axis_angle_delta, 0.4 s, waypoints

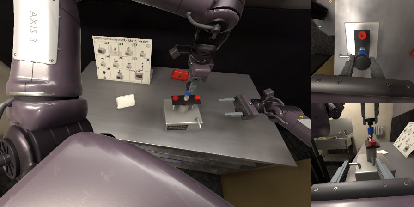R 530 -74 182, -55 83 -3, 83 55 0, 64. L 471 90 283, 0 0 -100, 88 48 0, 36. Base. Camera 120 38 608, 50 32 -81, 53 -85 0

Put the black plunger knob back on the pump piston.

right position: 0.0 0.0 0.0; rotation: 0.25 0.92 0.29 0.1
left position: 0.0 0.0 -0.7; rotation: 0.11 -0.96 -0.27 0.1; gripper: 5.4
base: 0.0 0.0 0.0
